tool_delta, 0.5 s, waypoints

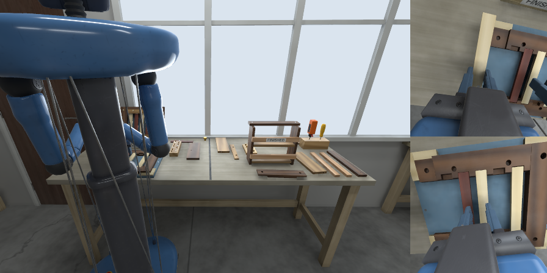R -515 570 1091, -2 96 28, 100 0 8, 33. L -697 543 1097, 0 95 31, 100 0 -1, 27. Base. Camera 648, 0 38 92, 100 0 0

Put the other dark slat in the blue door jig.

R580606521508496471500 L463594508499500500473 B500500500
